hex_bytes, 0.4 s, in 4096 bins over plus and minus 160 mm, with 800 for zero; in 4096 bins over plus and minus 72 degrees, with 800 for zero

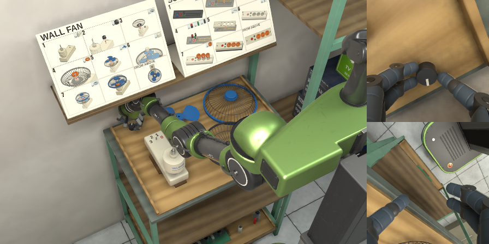R 461 1434 1001, -20 98 -10, -6 -11 -99, 51, tips 0 -35 145, 12 33 147, -12 33 147. L -247 1473 1217, -3 99 13, -98 -5 21, 26, tips 0 22 145, 12 -21 147, -12 -21 147. Base. Camera 2354, -1 77 64, 100 1 0

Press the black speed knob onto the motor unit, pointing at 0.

800800800800800800976800800800800800800800800800800800800800800800EE38007B77E58008337EB8008307EB800800800
